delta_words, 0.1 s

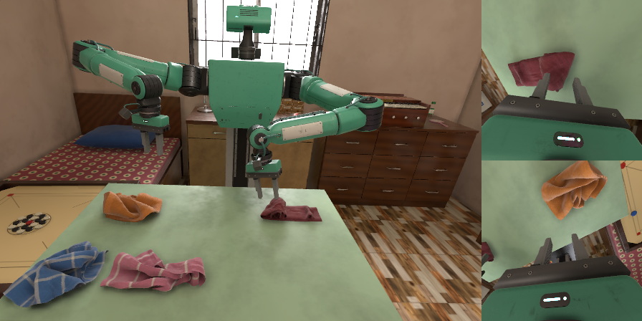R -281 336 822, 0 100 -1, -94 0 33, 41. L 114 467 779, 22 97 -10, -90 24 37, 48. Base. Camera 1320, 2 40 92, 100 -4 0

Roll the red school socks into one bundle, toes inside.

R right 0 tipaway 0 L right 4 down 17 near 3 ccw 2 tipright 1 B500500500
